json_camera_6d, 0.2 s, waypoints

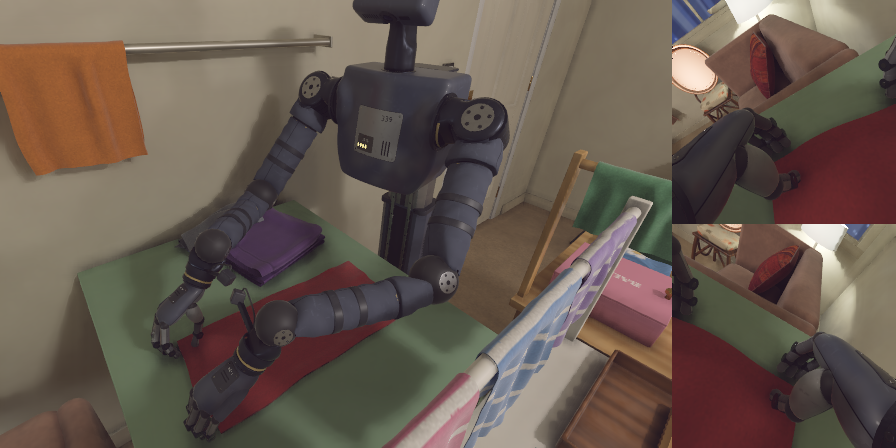R -320 260 745, 5 92 38, -76 29 -58, 25, tips 16 29 123, 21 69 125, 4 71 125, -13 73 121, -27 74 109. L -216 333 631, -17 78 61, 76 -29 58, 33, tips 15 -23 124, 21 -71 125, 4 -72 125, -13 -72 122, -28 -74 109. Base. Camera 1441, 3 -85 -53
{"right": {"position": [-0.320, 0.260, 0.745], "rotation": [0.643, 0.261, -0.720, -0.764, 0.286, -0.578], "gripper": 0.025, "thumb": [0.016, 0.029, 0.123], "index": [0.021, 0.069, 0.125], "middle": [0.004, 0.071, 0.125], "ring": [-0.013, 0.073, 0.121], "little": [-0.027, 0.074, 0.109]}, "left": {"position": [-0.216, 0.333, 0.631], "rotation": [-0.625, -0.560, 0.543, 0.762, -0.288, 0.580], "gripper": 0.033, "thumb": [0.015, -0.023, 0.124], "index": [0.021, -0.071, 0.125], "middle": [0.004, -0.072, 0.125], "ring": [-0.013, -0.072, 0.122], "little": [-0.028, -0.074, 0.109]}, "base": [0.000, 0.000, 0.000]}

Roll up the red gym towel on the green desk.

{"right": {"position": [-0.319, 0.266, 0.748], "rotation": [0.643, 0.261, -0.720, -0.764, 0.285, -0.579], "gripper": 0.035, "thumb": [0.015, 0.022, 0.125], "index": [0.021, 0.072, 0.126], "middle": [0.004, 0.071, 0.126], "ring": [-0.013, 0.073, 0.122], "little": [-0.027, 0.074, 0.109]}, "left": {"position": [-0.216, 0.339, 0.635], "rotation": [-0.625, -0.560, 0.544, 0.762, -0.287, 0.580], "gripper": 0.035, "thumb": [0.015, -0.022, 0.125], "index": [0.021, -0.072, 0.126], "middle": [0.004, -0.071, 0.126], "ring": [-0.013, -0.072, 0.122], "little": [-0.028, -0.074, 0.109]}, "base": [0.000, 0.000, 0.000]}
